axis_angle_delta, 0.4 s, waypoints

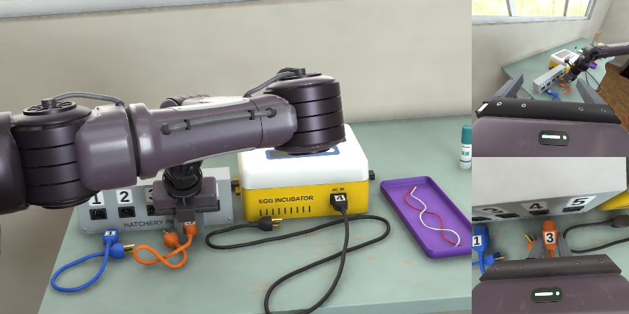R 453 -418 29, 38 -9 -92, -21 -98 0, 26. L 403 -60 344, 45 -85 -27, -88 -47 1, 110. Camera -641 -266 686, 88 -20 -42, -25 -97 -6

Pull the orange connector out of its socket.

right position: 0.0 0.0 -1.6; rotation: -0.83 -0.53 0.18 0.4; gripper: 4.4
left position: 0.0 0.0 0.0; rotation: -0.80 -0.61 -0.02 0.1
